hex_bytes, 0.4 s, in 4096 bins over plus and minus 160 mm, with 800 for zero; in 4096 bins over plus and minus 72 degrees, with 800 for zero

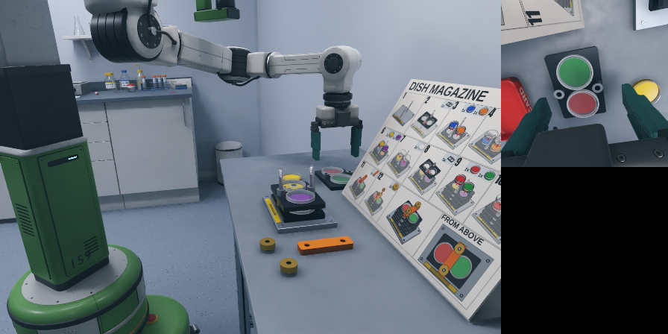R 209 252 847, 0 100 0, -99 0 -15, 94. Base. Camera 333, -1 31 95, 100 4 0

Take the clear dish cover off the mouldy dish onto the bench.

AD3B7965F800800800327800800800
